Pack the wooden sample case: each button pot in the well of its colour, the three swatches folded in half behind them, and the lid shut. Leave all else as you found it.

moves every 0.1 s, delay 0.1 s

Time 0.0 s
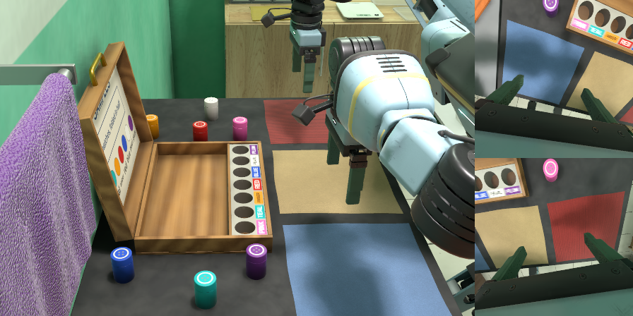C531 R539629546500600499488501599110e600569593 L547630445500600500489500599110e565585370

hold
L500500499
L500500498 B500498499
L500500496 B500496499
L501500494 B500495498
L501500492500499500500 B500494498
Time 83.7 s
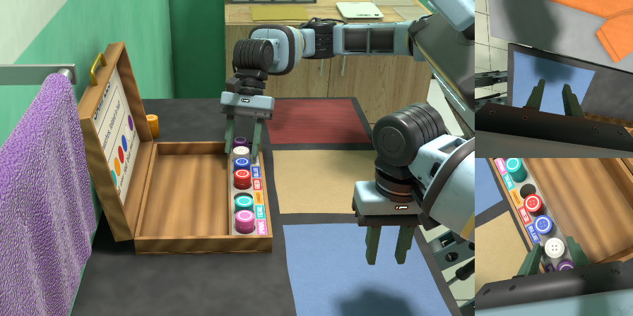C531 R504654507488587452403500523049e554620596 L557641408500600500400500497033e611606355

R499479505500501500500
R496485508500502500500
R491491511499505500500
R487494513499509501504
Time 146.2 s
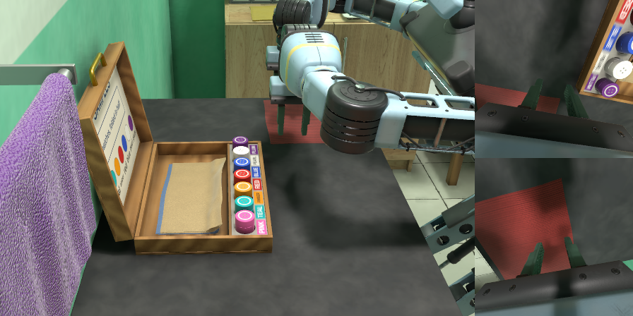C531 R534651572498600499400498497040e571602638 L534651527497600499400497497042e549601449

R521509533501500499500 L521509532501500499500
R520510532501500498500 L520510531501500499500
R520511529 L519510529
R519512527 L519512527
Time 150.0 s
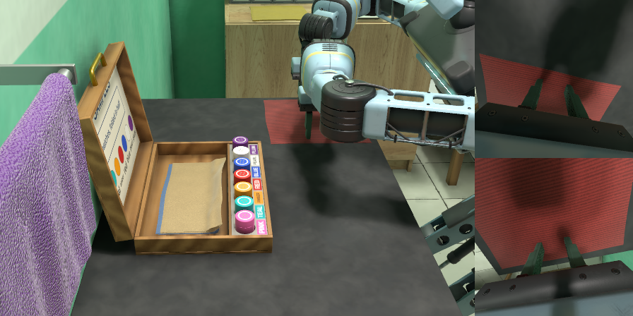C531 R552668597500600500400500497034e601609657 L553668552499600500400499497042e551610473

R499501500500500500490 L499502500500500500490
R499501500500500500490 L500502500500500500490
R499502500500500500490 L500502500500500499490
R500501501500500501490 L501502500500500499490
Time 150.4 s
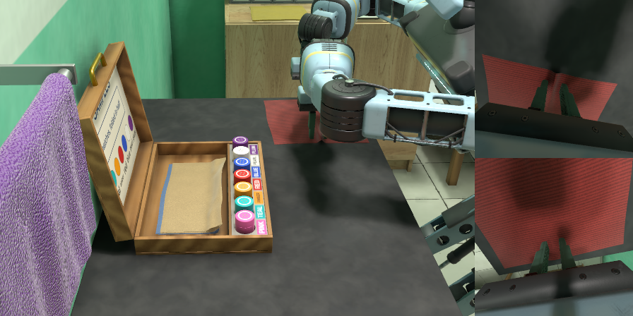C531 R552668597500600500400500497020e601609656 L553668552499600500400499497023e552610474

R500501501500500501491 L501501500500500500490
R500502500500500500495 L501501500500500500493
L501502500500500499493
hold
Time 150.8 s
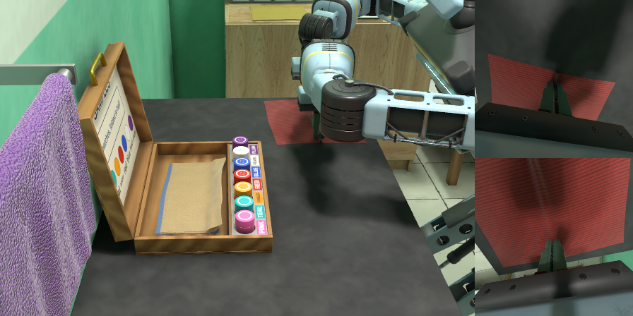C531 R552668597500600500400500497002e601609657 L553668552500600500400500497003e552610474

R500501500 L500501500500500500495
hold
L500502500
hold
R499502500 L500501500
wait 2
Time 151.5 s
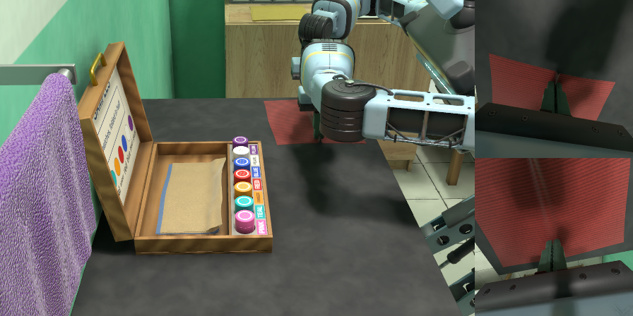C531 R552668597500600500400500497002e601609657 L553668552500600500400500497002e552610474

L500502500
R500501500
hold
L500501500
hold
R499502500
hold
hold
R500501500 L500502500
hold
L500501500
hold
R499502500
hold
hold
R500501500 L500502500
hold
hold
L500501500
hold
R499502500
hold
R499501500
hold
L500502500
hold
L500501500
hold
R500502500
hold
R499501500
L500502500
hold
L500501500
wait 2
R500498500
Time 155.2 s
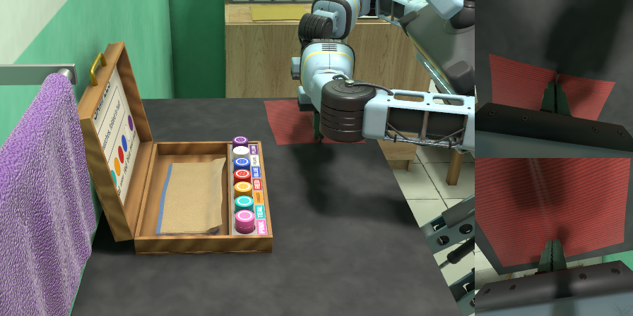C531 R552668597500600500400500497002e601609657 L553668552500600500400500497002e552611474

R500496500500500500540
R499497500500500500540
R497499500500500500540
R498500500500500500528
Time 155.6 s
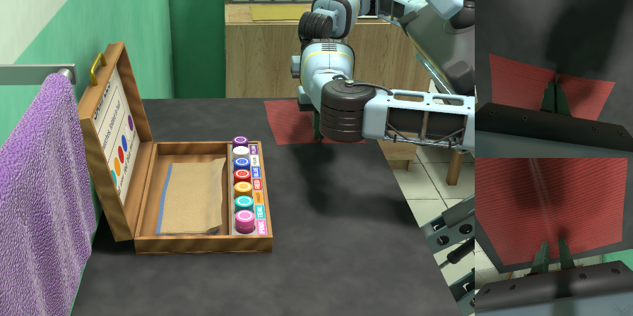C531 R552667597500600500400500497033e601609656 L553668552500600500400500497002e552611474

hold
R500501500
R500502500
R500502500
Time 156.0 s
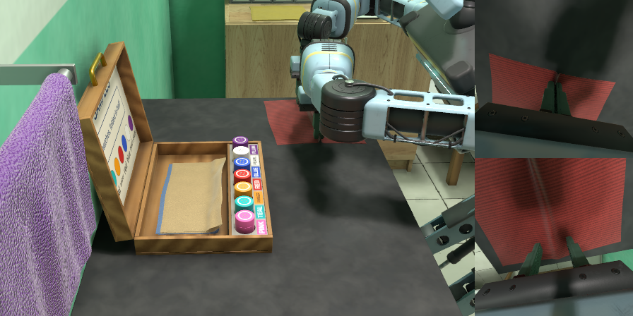C531 R551668597500600500400500497046e601609656 L553668552500600500400500497002e552611474

hold
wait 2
R500501500
R500503500
R500503500
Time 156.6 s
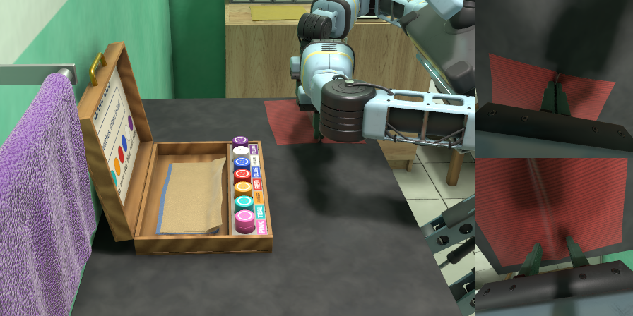C531 R551668597500600500400500497046e601609656 L553668552500600500400500497002e552611474

R500503500
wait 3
R500503500500500500490
R500503500500500500490
R500503500500500500490
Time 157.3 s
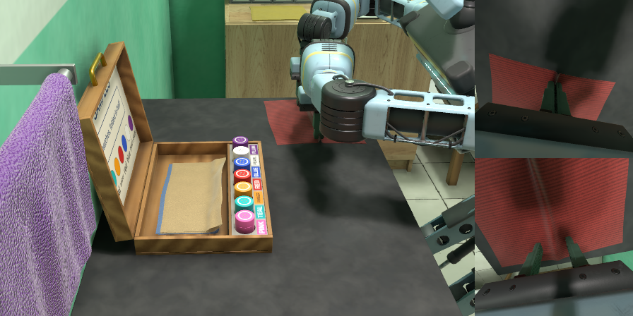C531 R552668597500600500400500497038e600609656 L553668552500600500400500497002e552611474

R500503500500500500493
hold
hold
R499503500500500500490
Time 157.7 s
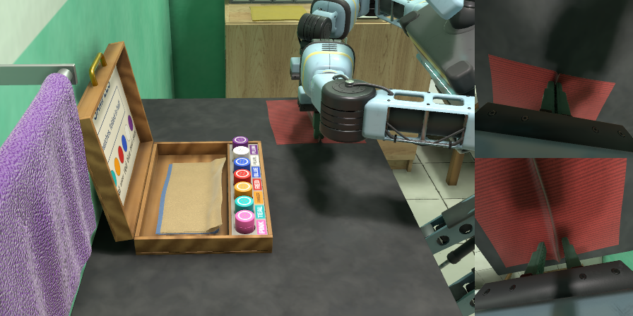C531 R552668597500600500400500497031e600609656 L553668552500600500400500497002e552611474

R499503500500500500490
R500503501500500500493
hold
hold
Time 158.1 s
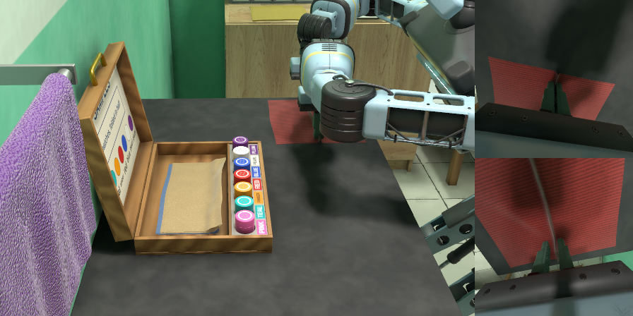C531 R551668597500600500400500497016e600609656 L553668552500600500400500497002e552611474

hold
R500503500500500500492
R500503500500500500492
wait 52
R500501500
hold
R500501501500500500495
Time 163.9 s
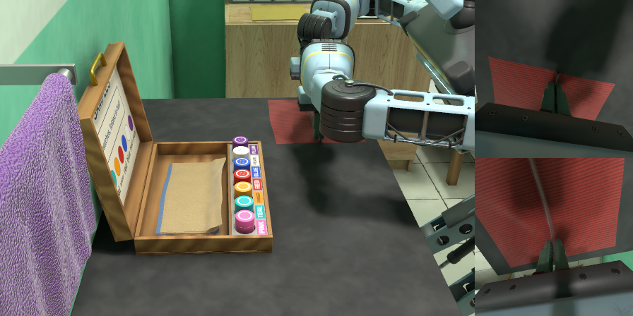C531 R551668597500600500400500497006e601609656 L553668552500600500400500497002e552611474

hold
R500501500
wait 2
R500499500 L500499501
R500496500 L499496501
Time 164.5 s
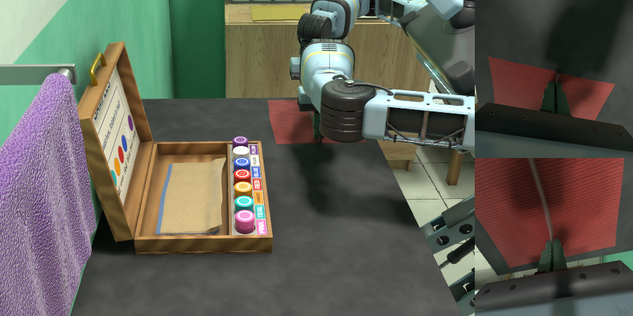C531 R551668597500600500400500497002e601609656 L553668552500600500400500497002e552611474

R500491500 L498491501
R500486500 L498487501
R500482499 L498483501
R499479499 L496479501
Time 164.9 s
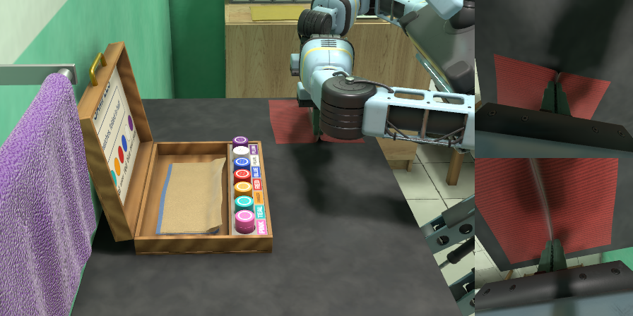C531 R551664597500600500400500497002e601608656 L553664552500600500400500497002e552608474

R498476498 L494475500
R497473497 L493473499
R494472495 L492472496
R490472494 L490472494
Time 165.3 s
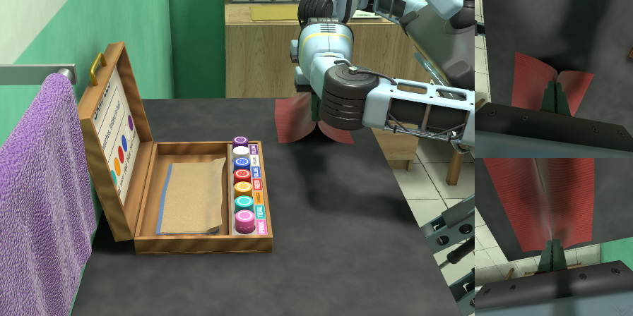C531 R550653596500600500400500496002e598605655 L550653552500600500400500497002e552602474

R488474492 L488474492
R487475491 L487474491500500499500
R486475490e482488492 L488475490
R487475489e483487490 L488475489e499492496
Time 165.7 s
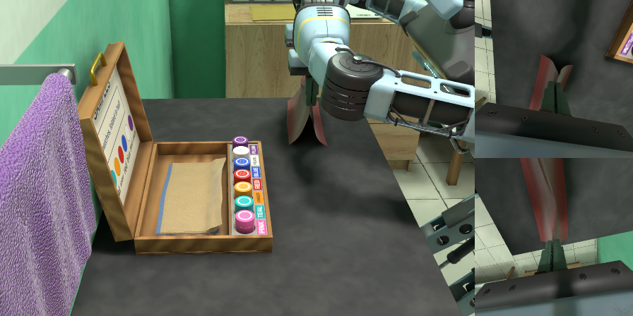C531 R546643593500600500400500497002e592603653 L546643549500600500400500497002e552597472

R487476487 L487476486e499489490
R486477485 L486477484
R485478482 L486478483e502476486
R486482481 L486483481e502479484
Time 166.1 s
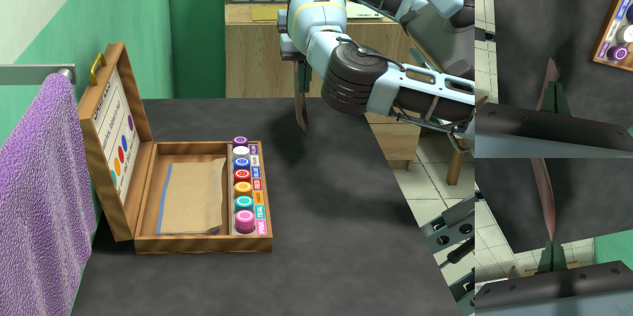C531 R540632587500600500400500497002e584597648 L540632543501600500400501497002e552592467

R487486481 L486485481
R487489480500501501500 L487489480500500501500
R486492478499500502500 L487492478
R486493476499500503500 L487492476500500502500
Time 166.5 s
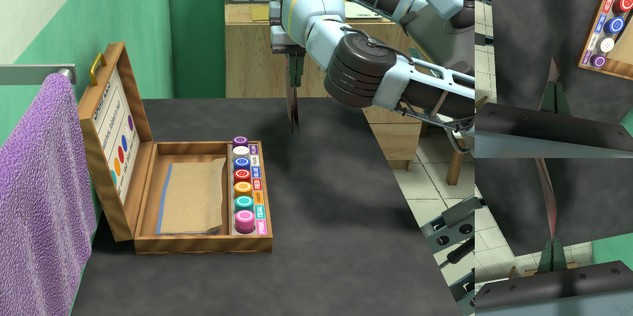C531 R533625577500600500400500497002e573593638 L533625534500600500400500497002e552585458

R486494474500500503500 L487494474500500502500
R486494473500500503500 L486495472499500503500
R485495472500500503500 L486495472499500503500
R485496472500500504500 L486496472500500503500
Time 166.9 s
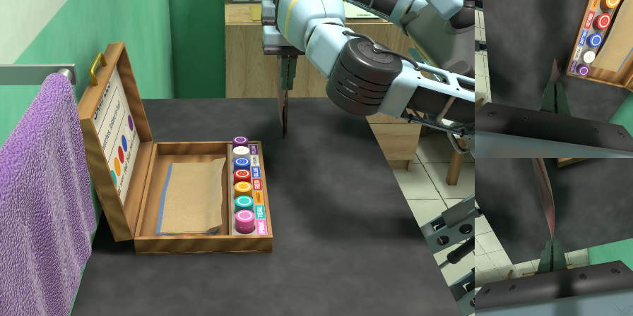C531 R528622567496600500400496497002e567591632 L528623524497600500400497497002e552585451

R485497473500500504500 L485497473500500503500
R485498473499500504500 L485498473500500504500
R485499474499500504500e488492478 L485499474499500504500
R485499473500500504500 L485499473499500504500
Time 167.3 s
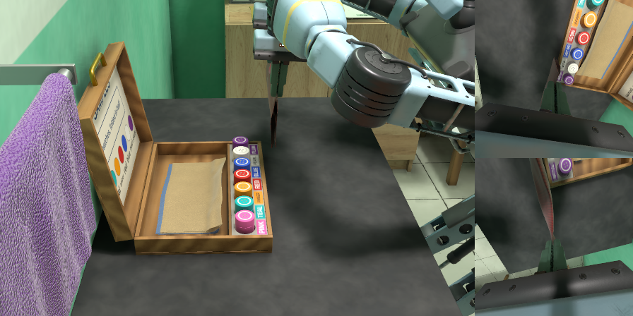C531 R521621555491600500400491497002e560589622 L521621512492600500400492497002e552585440

R484498473500500504500 L485499473500500504500
R484499472500500504500 L485500472500500504500
R484499472500500505500 L485500471500500504500
R485499472500500506500 L485499471500500505500
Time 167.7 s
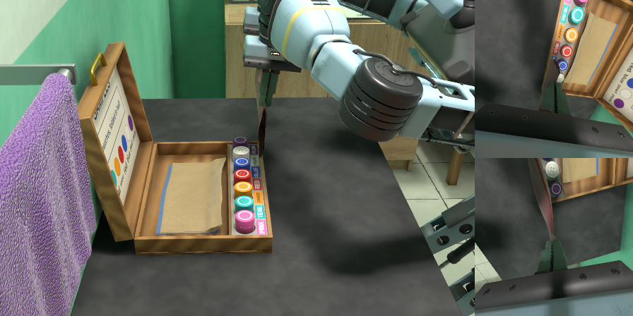C531 R515621543486599500401486497002e555586611 L515621500486599499401486497002e554586431

R484499472499500506500 L484499471500500506500
R483499472499500505500 L484499473499500506500
R483499473500500505500 L483499474499500505500
R483499475500500506500e495495475 L482499475500500505500
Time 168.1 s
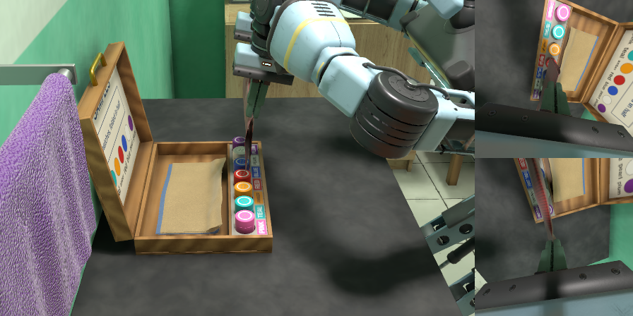C531 R508620531478598499402478497002e551586600 L508620487478598499402478497002e557587422

R481499477500500506500e497495478 L482500476500500505500
R481499478500500506500 L481500477500500506500
R480499480500500506500 L480499480500499506500
R478500483500500505500 L479500482500499505500
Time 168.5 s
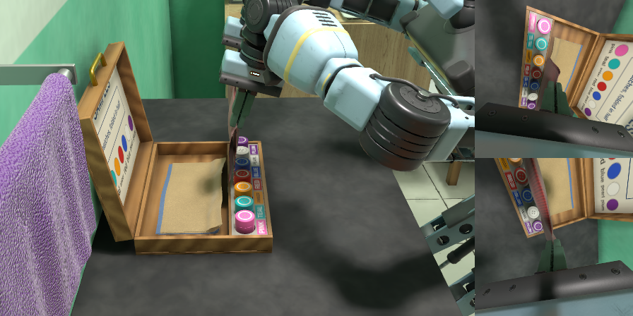C531 R500620520470595499405470497002e549584589 L500620477471596499404471497002e559588415

R477501485499500505500 L477500484499500505500
R475502487499500506500 L475502486500500506500
R473503487500500506500 L473504487500500506500
R472504487500500506500 L472505487500500506500
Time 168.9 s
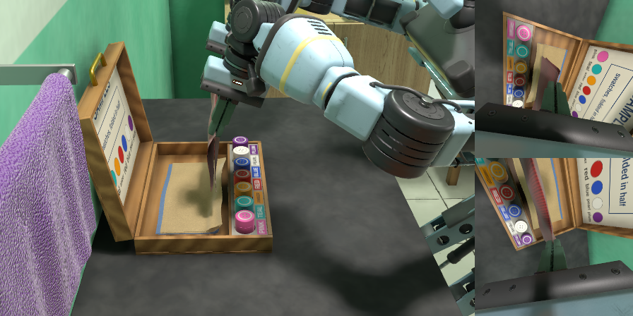C531 R488620513462593499407462498002e548585577 L488620469462593499407462497002e560590414

R471507488500500506500 L471507488500500506500
R470509490500500506500 L470508489500500506500
R471510492500499505500 L471510492500500505500
R474510494500499504500 L474511494499500504500
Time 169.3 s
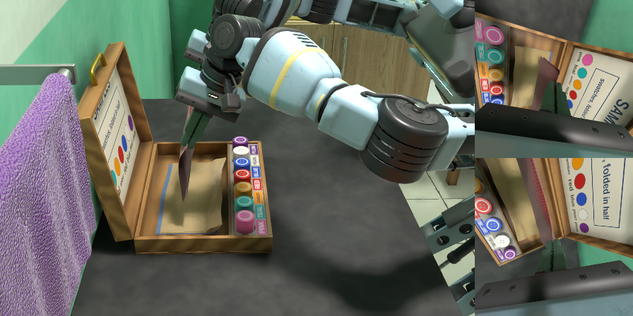C531 R477623508456590499410456498002e548588569 L477623464456590499410456497002e559592415

R478512497500500503500 L478511497
R482513498 L482512498500500502500
R486512499500500502500 L486512499
R489510499 L489510498
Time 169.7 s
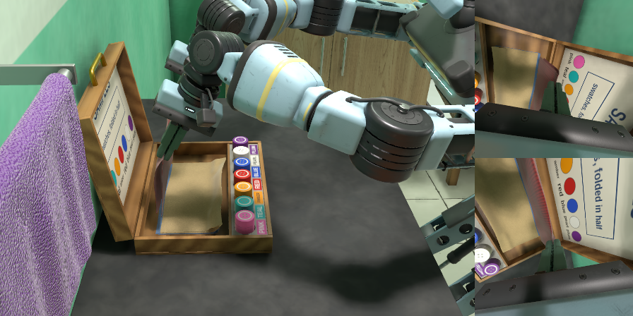C531 R467628506453588499412453497002e548592560 L467628463453588498412453497002e556595420

R492507499 L493508499
R495505500 L496506500
L498502500500500501500
R500501500 L499500500
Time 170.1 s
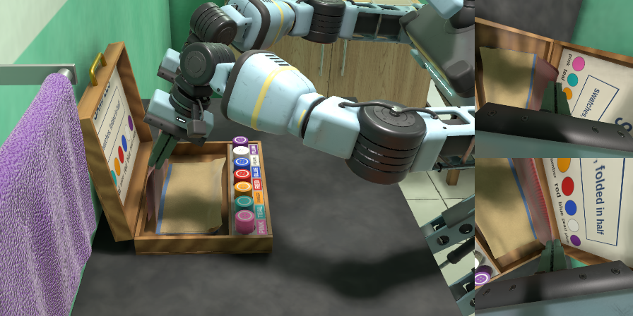C531 R464631506451587499413451497002e549594556 L464632462452588498412452497002e555597422

R500500500
hold
hold
hold
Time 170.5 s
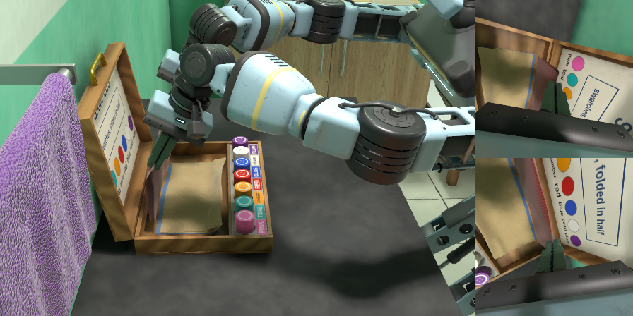C531 R464632506451587499413451497002e549594556 L463632462452587498413452497002e555597422

hold
hold
hold
hold
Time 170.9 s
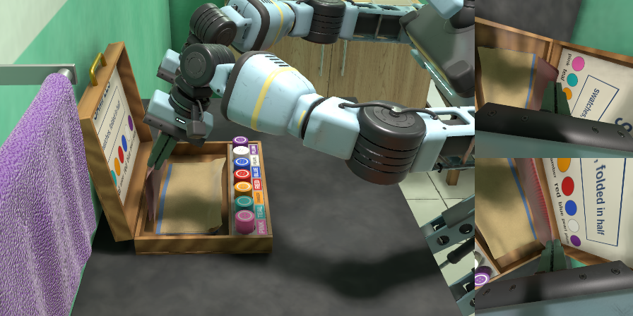C531 R464632506451587499413451497002e549594556 L463632462452588498413452497002e555597422

hold
hold
R500502500 L501502500
R501505500 L502504500500500499500
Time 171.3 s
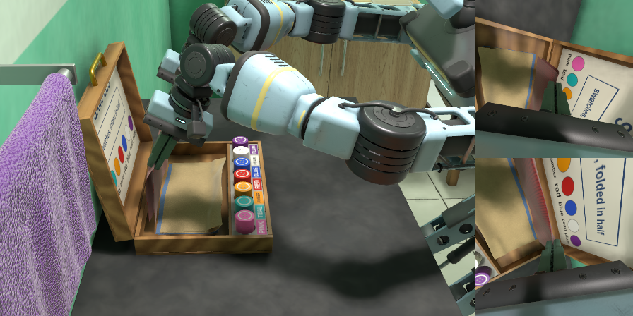C531 R464632506451587499413451497002e549594556 L463632462452588498413452497002e555597422

R502508500500500498500 L503507500500500498500
R503510501 L504510500500500498500
R506512500500500497500 L506513500501500497500
R508514501500500497500e498501509 L508514500501500497500
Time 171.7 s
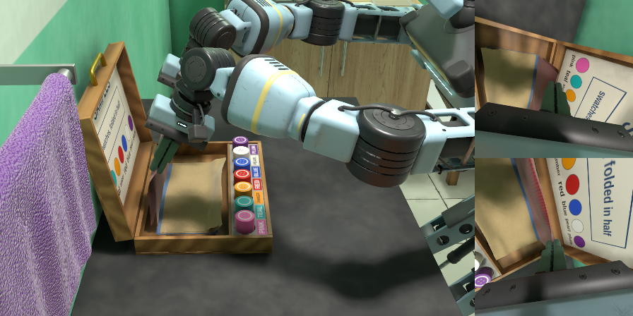C531 R465635506453588499412453497002e548596557 L465635462454589498411454497002e555598421

R511515500500500497500e497502511 L511514501500500497500
R512514500500500497500 L512513501500500497500
R512513500500500496500 L512513500500500496500
R512513500500500496500 L513513500500500496500
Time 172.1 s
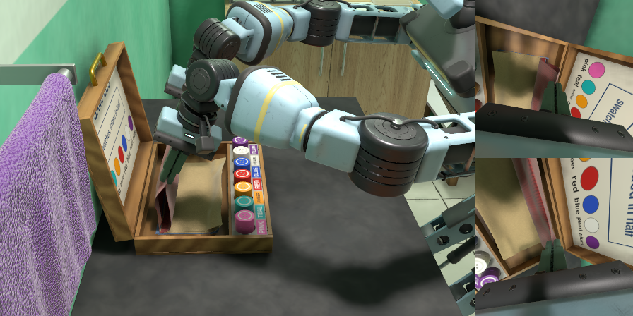C531 R469641506457590499410457497002e547597561 L469641462458591499409458497002e556601418

R513513500500500496500 L513513501500500496500
R513513501500500496500 L513513500500500496500
R513513501500500496500 L513513500500500496500
R513513500500500496500 L513513501500500496500
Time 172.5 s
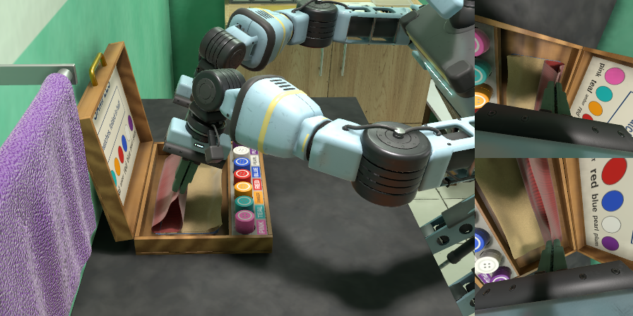C531 R475647507463593499407463497002e546601566 L475647462464593499407464497002e557604415

R513513500500500495500 L513513501500500495500
R513513501500500495500 L513513500500500495500
R513513500500500495500 L513513500500500495500
R514513500500500494500 L514513500501500494500
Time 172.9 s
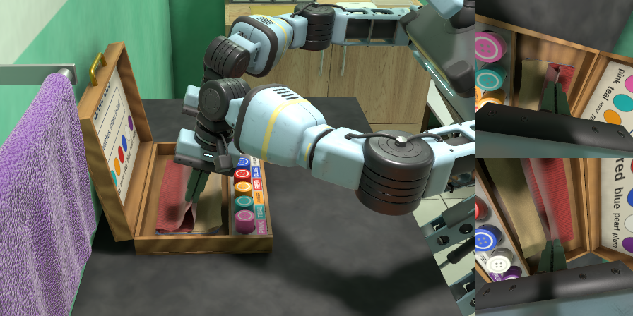C531 R480652507469595499405469497002e546603568 L480652463469595499405469497002e558605414

R514513500500500494500 L514513501501500494500
R513512500500500495500 L513512501500500495500
R511510500500500496500e500502504 L511510500
R509508501500500497500 L509508500500500498500
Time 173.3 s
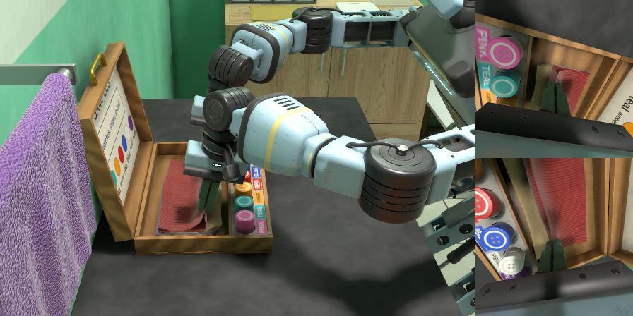C531 R486658507476597499403476497002e545606569 L486658463477597499403477497002e558608412

R506506500 L506506500500500498500
R504504500 L504504501500500498500
R502502500
hold
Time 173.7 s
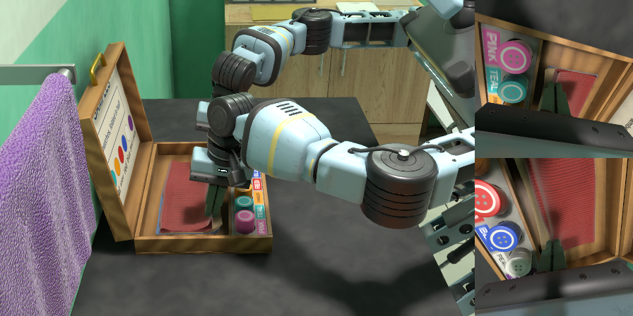C531 R489661507479598499402479497002e545606571 L489661463480598499402480497002e559609411

hold
hold
R501499500 L501500500
R502499500 L502499500
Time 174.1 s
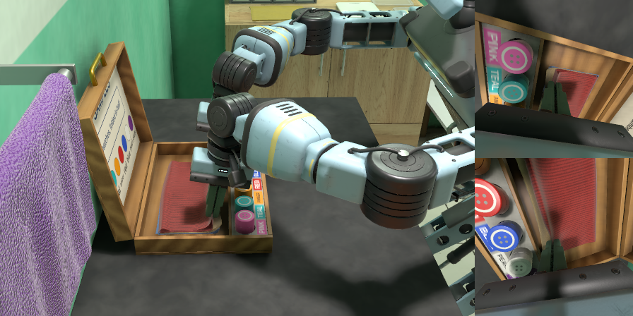C531 R489661507479598499402479497002e545606571 L489661463480598499402480497002e559609411

R503498500 L504498499500500501500
R505497500500500499500 L505498499
R504497500 L504498500
R503499500 L503499500
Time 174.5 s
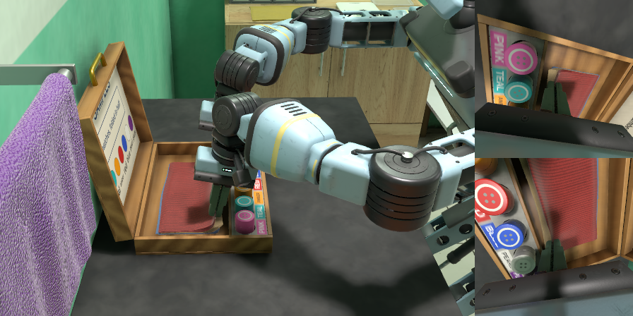C531 R491660507479598499402479497002e545606572 L491660463479598499402479497002e560609410

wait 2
R500500500 L500500500
hold
R500500500501500500511 L500500500500500500511
hold
